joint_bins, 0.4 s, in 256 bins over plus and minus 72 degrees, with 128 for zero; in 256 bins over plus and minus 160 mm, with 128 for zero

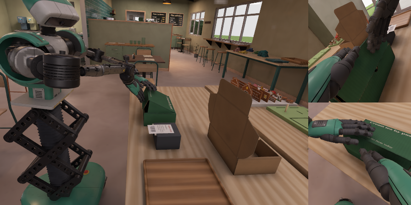R joints 101 47 -102 114 100 -45 59, 402 16 961, -52 47 -72, 85 37 -37, 29, tips 55 104 74, 27 143 97, 5 153 103, -17 145 98, -40 122 85. L joints 47 69 -55 115 87 -30 -9, 487 141 910, 13 -35 -93, -69 64 -34, 29, tips 55 -104 75, 27 -143 97, 4 -153 102, -17 -145 97, -40 -123 85. Torso joints 255. Base. Camera 496 -935 1315, 6 92 -39, 100 -5 5

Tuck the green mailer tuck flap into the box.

124 125 128 122 127 130 124 78 128 128 128 128 128 128 128 128 128 128 128 128 128 128 128 126 129 127 129 127 131 128 78 128 128 128 128 128 128 128 128 128 128 128 128 128 128 128 128 128 128 128
